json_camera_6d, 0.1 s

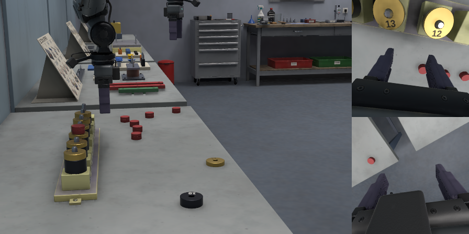R 0 -327 2065, 1 97 22, 20 -22 95, 94. L -204 -30 1468, 1 97 22, -14 -22 97, 62. Base. Camera 415, -1 -97 -22
{"right": {"position": [0.000, -0.327, 2.065], "rotation": [-0.980, -0.035, 0.198, 0.201, -0.221, 0.954], "gripper": 0.094}, "left": {"position": [-0.204, -0.030, 1.468], "rotation": [-0.990, 0.044, -0.133, -0.139, -0.218, 0.966], "gripper": 0.062}, "base": [0.000, 0.000, 0.000]}

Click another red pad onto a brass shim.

{"right": {"position": [0.000, -0.328, 2.065], "rotation": [-0.980, -0.035, 0.198, 0.201, -0.221, 0.954], "gripper": 0.094}, "left": {"position": [-0.172, -0.017, 1.501], "rotation": [-0.990, 0.042, -0.133, -0.139, -0.221, 0.965], "gripper": 0.046}, "base": [0.000, 0.000, 0.000]}
